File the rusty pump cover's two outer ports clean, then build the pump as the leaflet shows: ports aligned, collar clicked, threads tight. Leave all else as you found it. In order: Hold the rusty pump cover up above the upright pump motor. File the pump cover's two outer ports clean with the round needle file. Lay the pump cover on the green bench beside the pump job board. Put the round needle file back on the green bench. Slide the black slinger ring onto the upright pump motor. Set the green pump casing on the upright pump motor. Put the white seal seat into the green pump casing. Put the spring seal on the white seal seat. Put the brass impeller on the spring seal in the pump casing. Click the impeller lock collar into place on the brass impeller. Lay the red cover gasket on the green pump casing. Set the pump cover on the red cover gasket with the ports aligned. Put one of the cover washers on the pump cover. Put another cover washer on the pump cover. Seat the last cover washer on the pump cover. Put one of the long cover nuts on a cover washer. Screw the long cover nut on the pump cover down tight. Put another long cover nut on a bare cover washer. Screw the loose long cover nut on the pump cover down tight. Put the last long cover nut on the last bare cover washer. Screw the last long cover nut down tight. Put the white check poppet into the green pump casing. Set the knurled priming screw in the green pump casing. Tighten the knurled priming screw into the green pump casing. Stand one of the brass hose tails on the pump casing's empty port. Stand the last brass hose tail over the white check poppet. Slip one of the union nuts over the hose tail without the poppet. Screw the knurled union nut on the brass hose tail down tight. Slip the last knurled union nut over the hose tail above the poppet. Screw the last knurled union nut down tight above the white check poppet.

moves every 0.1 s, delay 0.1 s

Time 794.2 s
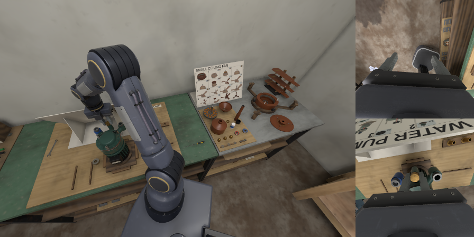C551 R407645359500600501600500500023e464543324 L364620165501600501498499600092e431538198 E424552

R502499497499552500500
R502499497499552500500
R501499497499552500500
R501499497500553500500
R501499497500553500500
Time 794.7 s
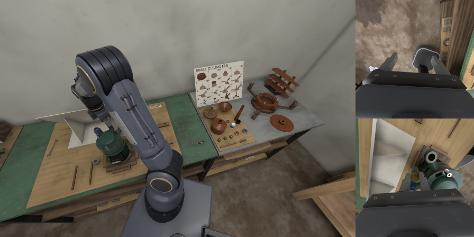C551 R407645359500600500557500418023e460542320 L364620165501600501498499600092e431538198 E424552

R501499497500554500500
R501499498500540500500
R500499498500521500500
hold
hold
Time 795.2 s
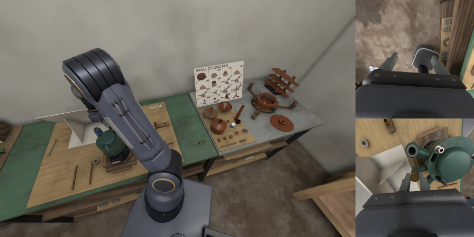C551 R407645359500600500502500400023e457542316 L364620165501600501498499600092e431538198 E424552

R500498498500499500510
hold
hold
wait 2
R501499499
R501500500500496500500
